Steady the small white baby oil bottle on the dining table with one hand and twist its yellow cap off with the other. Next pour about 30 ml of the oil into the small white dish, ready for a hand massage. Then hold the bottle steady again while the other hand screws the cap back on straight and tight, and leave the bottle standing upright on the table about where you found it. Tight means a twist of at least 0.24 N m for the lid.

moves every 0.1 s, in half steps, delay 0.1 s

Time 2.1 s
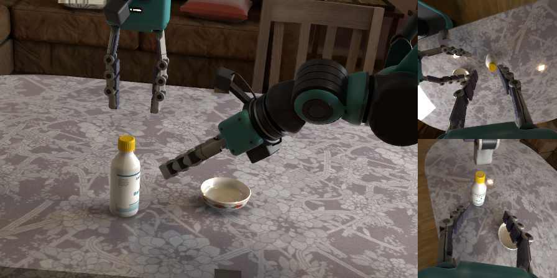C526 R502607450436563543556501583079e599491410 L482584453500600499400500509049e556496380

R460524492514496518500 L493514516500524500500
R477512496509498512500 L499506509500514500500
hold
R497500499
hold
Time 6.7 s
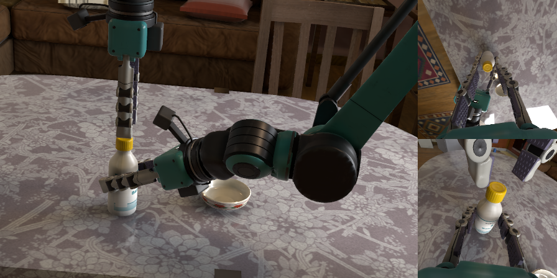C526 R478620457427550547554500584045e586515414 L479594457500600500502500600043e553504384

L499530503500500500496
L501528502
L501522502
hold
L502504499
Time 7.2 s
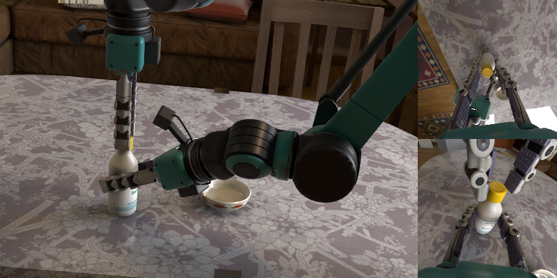C526 R478620457427550547554500584045e586515414 L478600457500600500502500600039e552507385

hold
L502498499500500500480
hold
hold
hold
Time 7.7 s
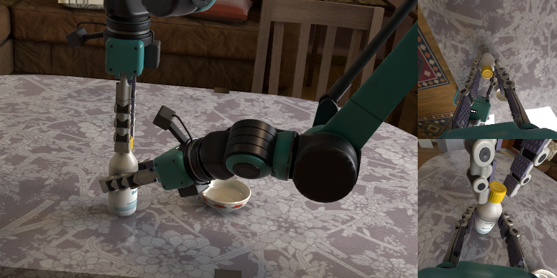C526 R478620457427550547554500584045e586515414 L478601457500600500502500600026e552508385

hold
L503496501501500502492
hold
hold
L503496501500496500500
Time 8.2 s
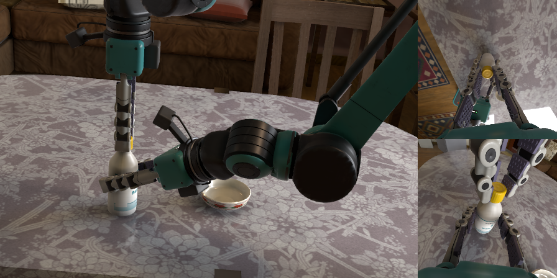C526 R478620457427550547554500584045e586515414 L478601457500600500502500600026e552508385

L502496499500482500500
L502496499500462500500
L502496499500430500500
L502496499500402500500
L503496501500378500500
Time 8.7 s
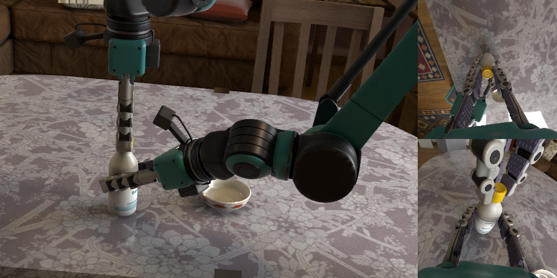C526 R478620457427550547554500584045e586515414 L478601457500600500485500599026e552508385

L503496501500364500500
L503496501500354500500
L503496501500350500500
L503496501500350500500
L503496501500350500500
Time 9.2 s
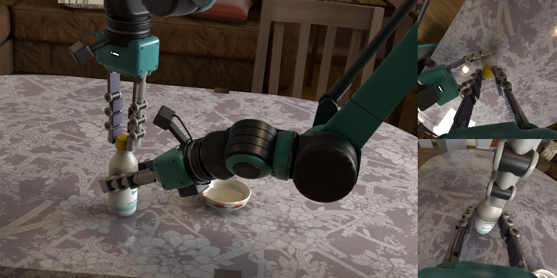C526 R478620457427550547554500584045e586515414 L478601457500600500413500549026e552508385

L502496499500350500500
L502496499500348500500
L502496499500348500500
L502496499500348500500
L503496501500350500500
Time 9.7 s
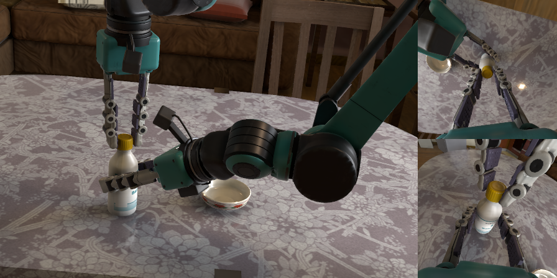C526 R478620457427550547554500584045e586515414 L478600457500600500413500451026e552507385

L503496501500350500500
L503496501500350500500
L503496501500348500500
L502496499500348500500
L502496499500348500500
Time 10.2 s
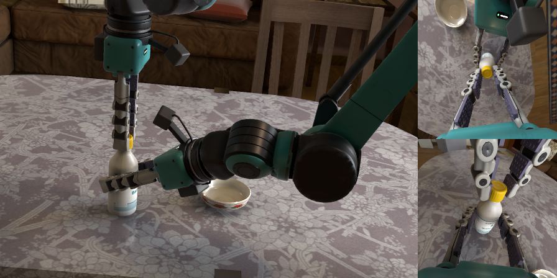C526 R478620457427550547554500584045e586515414 L478600457500600500496500400026e552508385

L502496499500348500500
L502496499500348500500
L503496501500350500500
L503496501500350500500
L503496501500350500500
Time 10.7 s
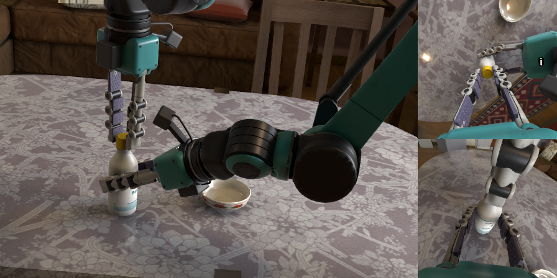C526 R478620457427550547554500584045e586515414 L478600457500600500584500446026e552508385

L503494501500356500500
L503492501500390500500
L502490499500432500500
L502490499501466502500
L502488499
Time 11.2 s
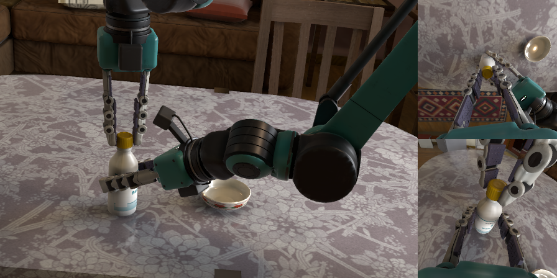C526 R478620457427550547554500584045e586515414 L478600457501600500596499527026e552508385

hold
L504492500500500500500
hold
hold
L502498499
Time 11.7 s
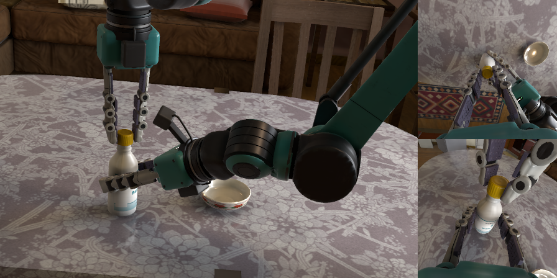C526 R478620457427550547554500584045e586515414 L478598457500600500594500533026e552507385

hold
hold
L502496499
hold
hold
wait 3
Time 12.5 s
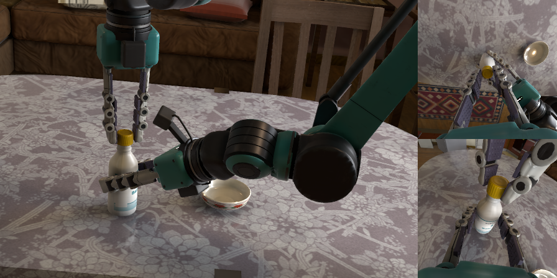C526 R478620457427550547554500584045e586515414 L478598457500600500594500533027e552507385

hold
hold
L502496499500500500490
hold
hold
hold
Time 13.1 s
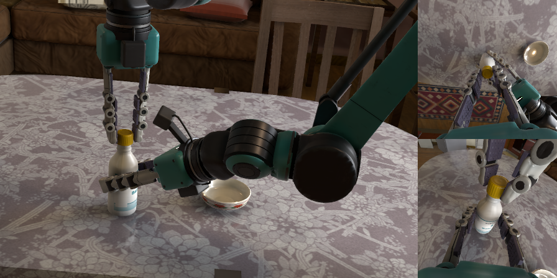C526 R478620457427550547554500584045e586515414 L478598457500600500594500533026e552507385

hold
L503498501
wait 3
L502490499
R502496499 L502480499
R502492499 L502466499
R506484500 L499454503
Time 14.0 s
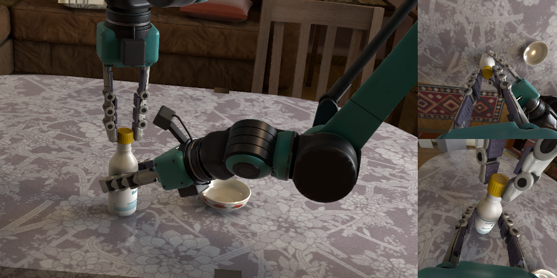C526 R478620457427550547554500584045e586515414 L478597457500600500594500533025e552507385

R516474498498500501500 L493442509
R531466496496500500500 L483436517
R553468494487500499500 L474446527
R574474490479500495500 L469464531
R594482488467500494500 L474482527
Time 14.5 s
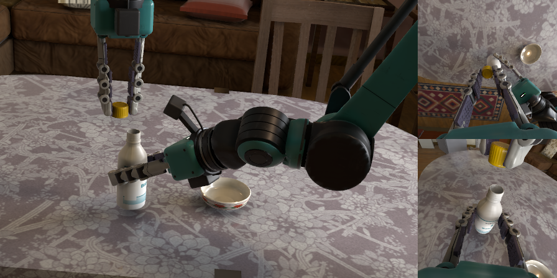C526 R485616457427553544554504584045e590507414 L474587461501600500594499533025e550511386

R608486485460500492500 L481492518
R613488485455500490500 L491496510
R612490484451500489500
R604494485451500489500
R595496486449498490500
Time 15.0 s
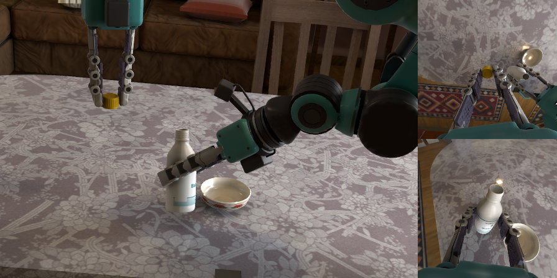C526 R503614454431566529555523580045e598496418 L472586463501600500594500533025e548519388

R585498486449498490500
R577498487448498488500
R566500487448500488500
R556502489448500488500
R545506489449500490500
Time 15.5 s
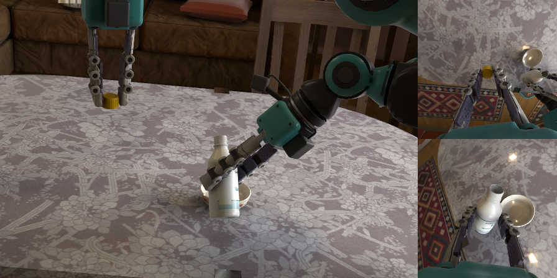C526 R519615452436577504557544569045e607488425 L472586463500600500594500533025e548519388

R535506490451500491500
R525506492456498492500
R515504494463498493500
R509504496472498494500
R506502498481500497500
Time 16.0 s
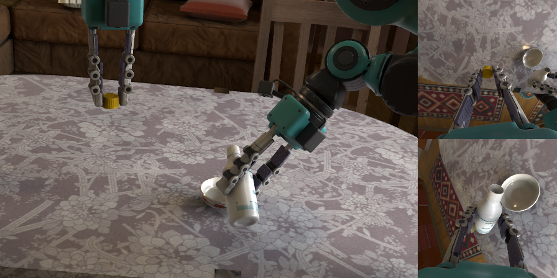C526 R524617450441578479560560553045e610490432 L471586464500600500594500533025e548519388

hold
hold
hold
hold
hold
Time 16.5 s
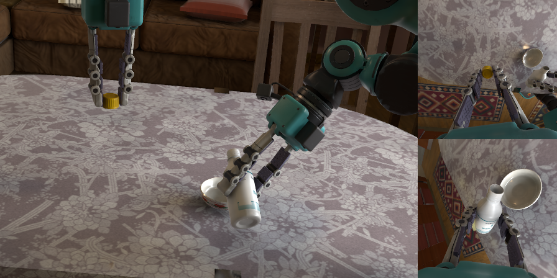C526 R525617450442577475561562549045e609491435 L472586464500600500594500533025e548519388

hold
R501496497 L503496497
hold
hold
hold
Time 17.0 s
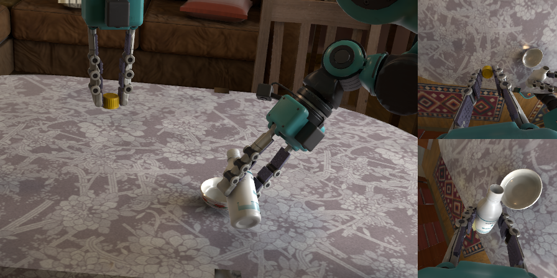C526 R525617450442577475561562549045e609491434 L472586463500600500594500533025e548519388

L503498497
hold
hold
R503500497490500497500
R502504495481500495500
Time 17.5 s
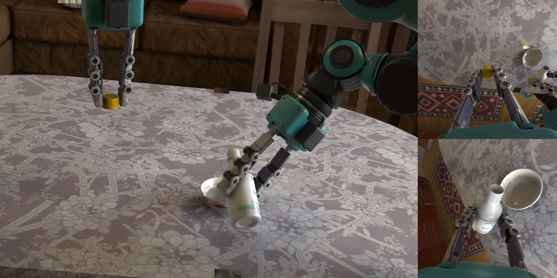C526 R525617450442577475561562549045e609491434 L472586463500600500594500533025e549518388

R502508495469500493500
R502510495462500491500
R502510495458500491500
R504506494456500492500
R503500497456500492500
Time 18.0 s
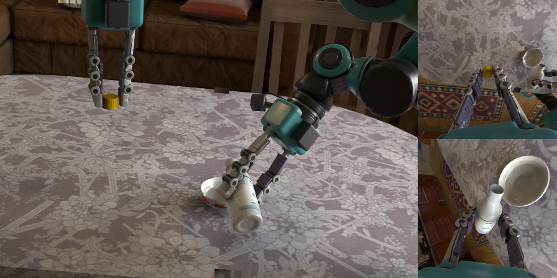C526 R525619449446573458565568535045e608497439 L472586463500600500594500533025e549518388

R503494497456500492500
R502490499463500493500
R502490499472498494500
R502492499481500497500
R502494499
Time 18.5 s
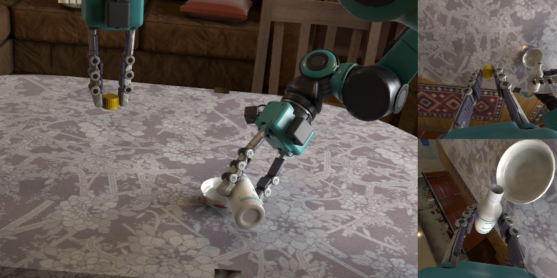C526 R525619449450563441568571517045e607505446 L472586463500600500594500533025e549518388

hold
hold
hold
hold
hold
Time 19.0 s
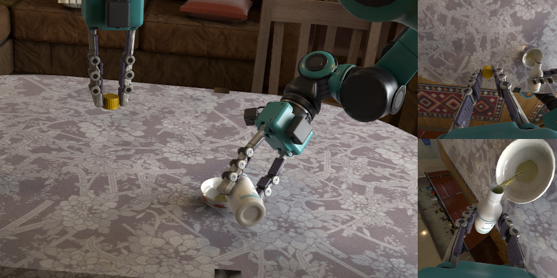C526 R525619449450561439569571515045e607506447 L472586463500600500594500533025e549518388

hold
hold
hold
hold
hold
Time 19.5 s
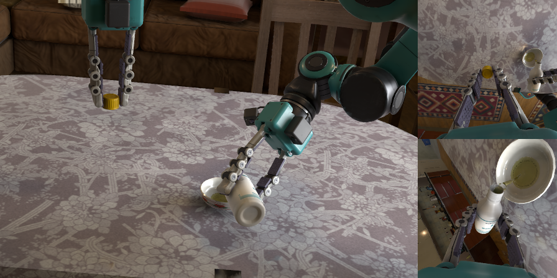C526 R525619449450561439569571515045e606506447 L472586463500600500594500533025e549518388

hold
R500492500495500498500
R500490500490500497500
hold
hold
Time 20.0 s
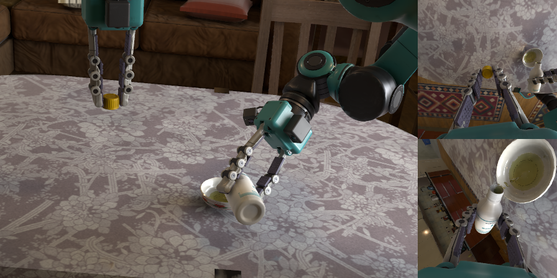C526 R525618449450560437569571513045e606507447 L472586463500600500594500533025e549518388

hold
hold
hold
R502496499
hold
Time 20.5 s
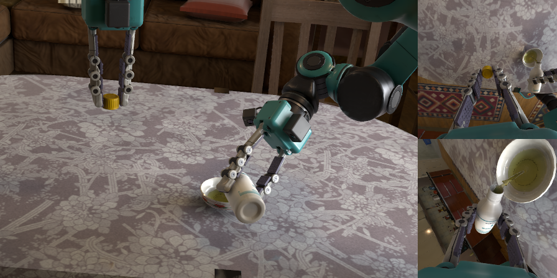C526 R525618449450559436569571512045e606507447 L472586463500600500594500533025e549518388

hold
hold
hold
hold
hold
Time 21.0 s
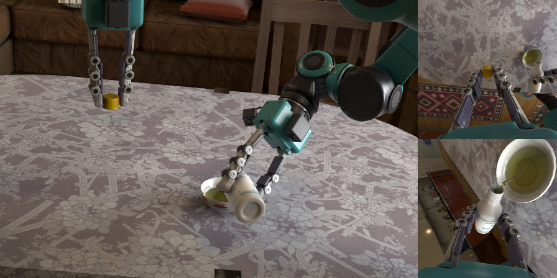C526 R525618449450559436569571512045e606507447 L472586463500600500594500533025e549518388

R501500497504500500500
R501502497510500503500
hold
R502500499
hold
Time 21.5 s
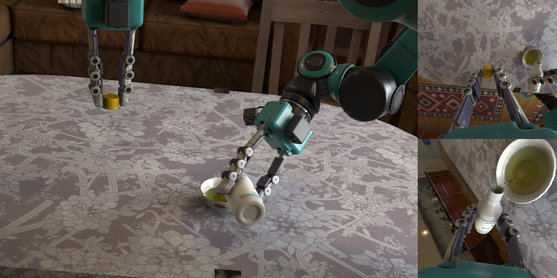C526 R525619449450561439569571514045e606507447 L472586463500600500594500533025e549518388

hold
hold
hold
hold
hold
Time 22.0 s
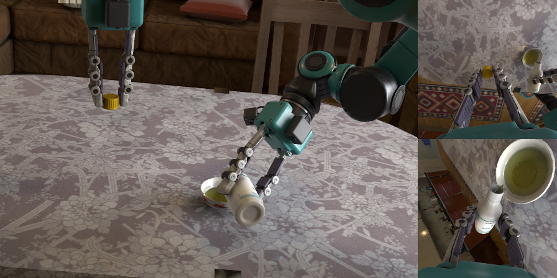C526 R525619449450561439569571515045e606506447 L472586463500600500594500533025e549518388

hold
hold
hold
hold
hold
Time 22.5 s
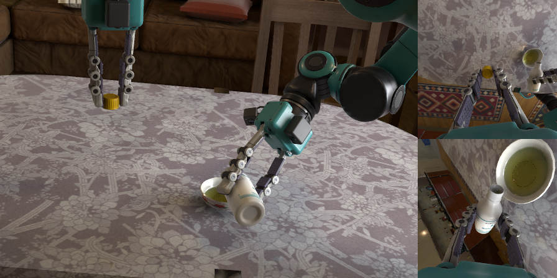C526 R525619449450561439569571515045e606506447 L472586463500600500594500533025e549518388

hold
R501498497507500502500
R501500497512500502500
R501500497514500503500
R502500499512500502500
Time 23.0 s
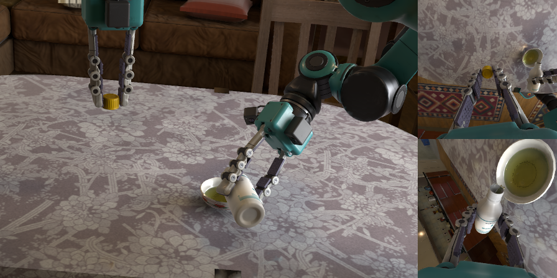C526 R525619449449563441568571517045e607506446 L472586463500600500594500533025e549518388

R502498499
R502498499504500500500
hold
hold
hold
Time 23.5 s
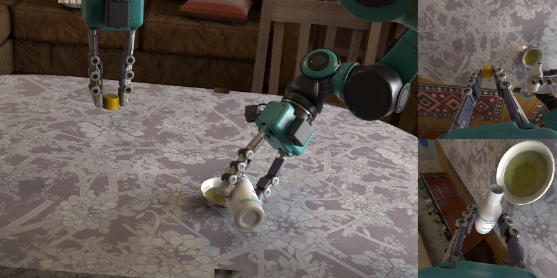C526 R525619449449565444568571520045e607504445 L472586463500600500594500533025e549518388

hold
hold
hold
hold
hold
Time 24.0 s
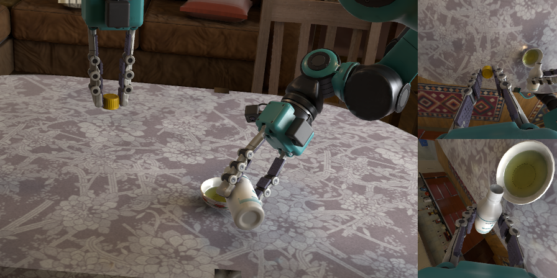C526 R525619449449565444568571520045e607504445 L472586463500600500594500533025e549518388

hold
R502498499507500502500
R502498499514500503500
R502498499526500507500
R502496499536500509500
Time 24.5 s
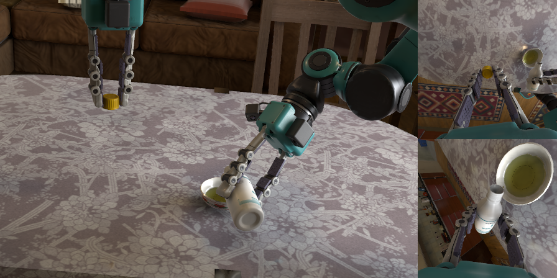C526 R525620449448567447567570523045e607503444 L472586463500600500594500533025e549518388

R501490502545500510500
R501486502547500509500
R500482504549500509500
R498480507549500511500
R497480508549500511500
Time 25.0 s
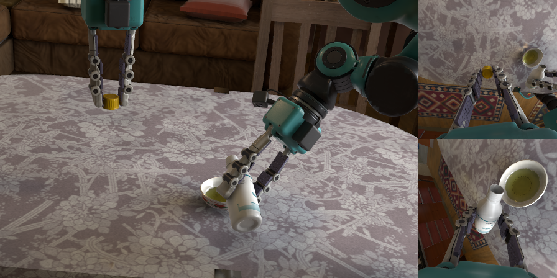C526 R525618450443577470562564546045e609493436 L472586463500600500594500533025e549518388

R492480507549500511500
R483482507549500511500
R473484508549500511500
R464486508549500511500
R454488510549500511500
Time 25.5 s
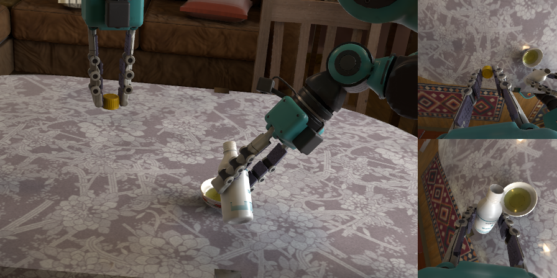C526 R522616451438578494559551563045e609488429 L472586463500600500594500533025e548518388

R444488510550500512500
R435490509550500512500
R425492511550500512500
R416494510551500510500
R406496512549500511500
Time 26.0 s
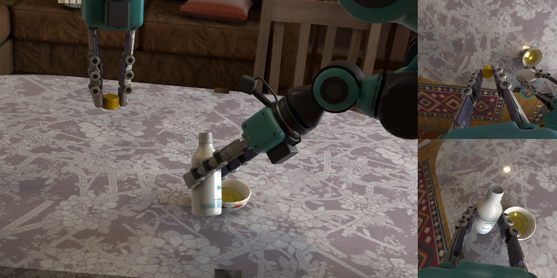C526 R510614453433571520555531577045e603490422 L472586463500600500594500533025e549518388

R397498513549500511500
R393500512548500511500
R393504512545500510500
R403508511538500509500 L505496496
R418512509529500508500 L510496492
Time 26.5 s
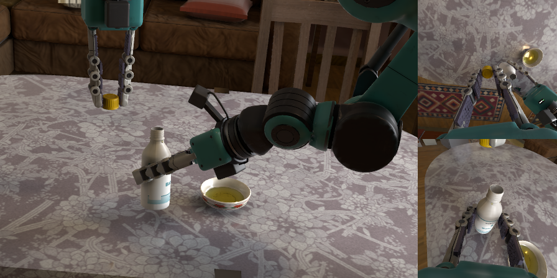C526 R487615456428556542554506584045e591505415 L472586463500600500594500533025e549518388

R438518507519502505500 L518498486
R459522505 L528502478
R477522503 L534512471
R490518502 L536522471
L529530476
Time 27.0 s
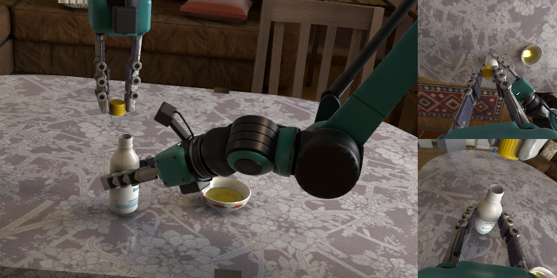C526 R478619457427550547554500584045e587513413 L475588460500600500594500533025e551509386

L521534483
L513528490
R503498501 L509520494
L506510498
hold
